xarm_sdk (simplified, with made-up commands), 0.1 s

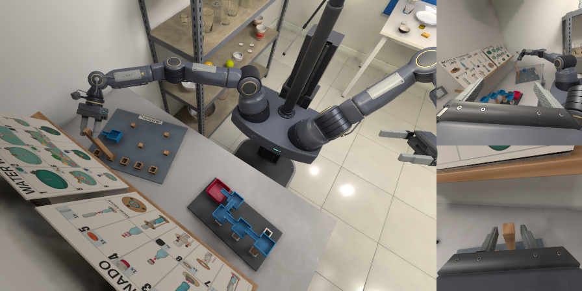R 656 -611 214, 77 28 -57, 26 -96 -11, 48. L 233 348 475, 44 -89 -7, -84 -39 -39, 110. Base. Camera 813 100 1021, -45 -26 -86, -56 83 4
right.set_servo_cartesian([656.1, -610.8, 213.8, -168.8, -54.3, 6.2])
right.set_gripper_position(372)
left.set_servo_cartesian([233.1, 348.2, 474.7, -100.4, -66.7, -144.0])
left.set_gripper_position(850)
base.move(0.0, 0.0, 0.0)

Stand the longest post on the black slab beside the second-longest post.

right.set_servo_cartesian([655.6, -610.4, 213.8, -168.8, -54.3, 6.2])
right.set_gripper_position(63)
left.set_servo_cartesian([233.3, 348.2, 474.6, -100.2, -66.7, -144.2])
base.move(0.0, -0.1, 0.0)
